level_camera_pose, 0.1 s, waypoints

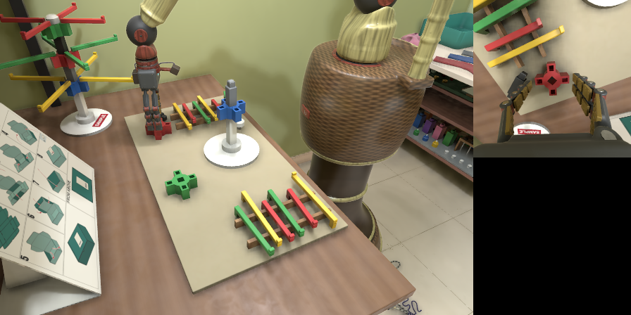R -262 561 917, 0 100 0, 9 0 -100, 92. Base. Camera 634, 0 62 78, 100 0 0
R434640479500600500509500400092 B500500500

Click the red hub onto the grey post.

R435648479500600500508500400052 B500501500
